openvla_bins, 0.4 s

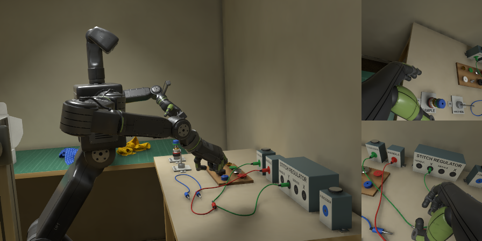R 99 167 1277, 3 82 58, 100 -6 4, 12, tips 18 27 107, 17 67 108, 6 43 74, -10 41 66, -21 39 59. L -29 -6 2016, 5 62 -78, -86 -37 -36, 96, tips 15 12 123, 21 -106 124, 4 -106 125, -13 -107 122, -28 -104 102. Base. Camera 471, -5 -99 -14

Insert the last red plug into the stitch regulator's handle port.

127 129 124 129 128 128 34 128 128 128 128 128 128 128 128 128 128 128 128 128 128 128 127 127 124 129 128 128 255 128 128 128 128 128 128 128 128 128 128 128 128 128 128 128 115 87 128
